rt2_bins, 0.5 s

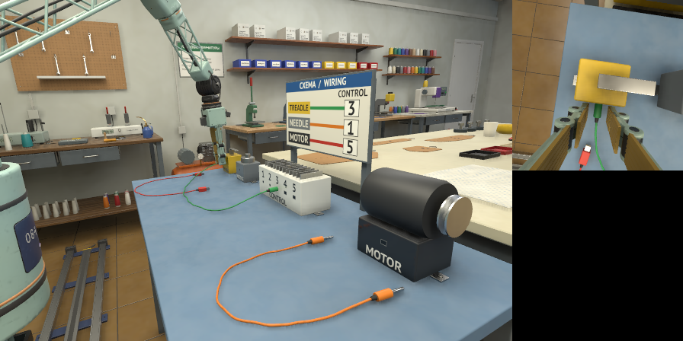R 776 489 70, 9 0 -100, 0 -100 0, 36. Camera 358 -787 334, 42 88 -24, 90 -44 -4

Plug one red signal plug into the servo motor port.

0 92 90 148 128 127 121 167
